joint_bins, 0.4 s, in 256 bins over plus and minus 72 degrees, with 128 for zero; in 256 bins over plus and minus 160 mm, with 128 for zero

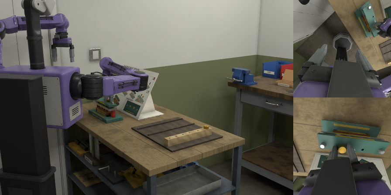R joints 84 34 101 88 -54 -120 -62, 550 -138 115, 0 0 -100, 42 91 0, 33. L joints 151 20 54 86 1 -110 83, 461 90 361, 0 0 -100, 0 -100 0, 94. Torso joints 751. Base. Camera -1212 -800 621, 94 23 -26, 23 -97 -1

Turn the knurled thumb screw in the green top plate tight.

117 125 143 128 127 114 48 89 128 128 128 128 128 128 128 255 127 128 128 128
